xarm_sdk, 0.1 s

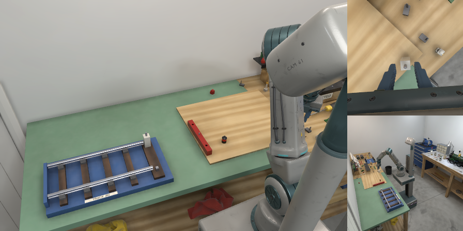R 373 -342 104, 13 -13 -98, -72 -69 -1, 36. Camera -251 472 846, 72 -30 -63, -40 -92 -1
arm.set_servo_cartesian([373.3, -341.9, 104.2, -179.6, -10.6, -46.4])
arm.set_gripper_position(277)

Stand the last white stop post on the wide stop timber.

arm.set_servo_cartesian([373.3, -341.9, 102.1, -179.6, -10.6, -46.4])
